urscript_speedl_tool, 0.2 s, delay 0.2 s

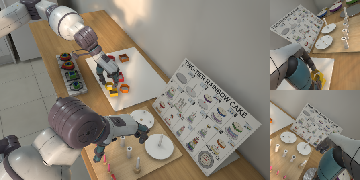R -14 585 352, 0 100 0, 84 0 54, 119, tips 21 -14 152, 30 130 154, 6 130 155. L -86 758 808, 4 100 -1, -92 4 38, 19, tips 21 -30 153, 22 -86 154, 9 -54 80. Base. Camera 1711, 4 70 71, 100 -6 0

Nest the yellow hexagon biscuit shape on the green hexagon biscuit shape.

speedl(in_tool([0.000, 0.000, 0.000, 0.00, 0.00, 0.00]), a=5) # right
rq_move(0) # right
set_thumb([0.000, 0.000, 0.000]) # right
set_index([0.000, 0.000, 0.000]) # right
set_middle([0.000, 0.000, 0.000]) # right
speedl(in_tool([0.054, 0.252, 0.002, 0.00, -0.03, 0.35]), a=5) # left
rq_move(245) # left
set_thumb([0.000, 0.000, 0.000]) # left
set_index([0.000, 0.000, 0.000]) # left
set_middle([0.000, 0.000, 0.000]) # left
set_base([0.000, 0.000, 0.00])
